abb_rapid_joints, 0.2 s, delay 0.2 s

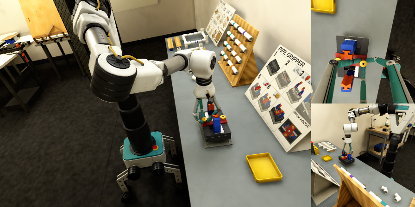R joints 48 74 -78 126 65 -73 -99, 391 -343 99, -3 3 -100, -89 45 4, 19, tips 0 -15 199, 13 8 199, -15 9 199. Torso joints 469. Base. Camera 251 -1018 740, -7 80 -59, 98 -6 -19
MoveAbsJ [47.6,74.3,-78.4,125.6,65.2,-72.7,-99.3], vmax, fine, tool0;
g_MoveTo 18.9;
Set_thumb [0.0,-14.7,198.5];
Set_index [13.4,7.9,199.0];
Set_middle [-14.7,9.0,198.9];
Set_torso [468.6];
Set_base [0.0,0.0,0.0];

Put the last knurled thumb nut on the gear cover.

MoveAbsJ [47.6,74.2,-78.4,125.5,65.2,-72.6,-99.3], vmax, fine, tool0;
g_MoveTo 27.3;
Set_thumb [0.0,-20.8,198.5];
Set_index [18.2,10.6,199.2];
Set_middle [-19.7,11.9,199.2];
Set_base [0.0,-0.1,0.0];
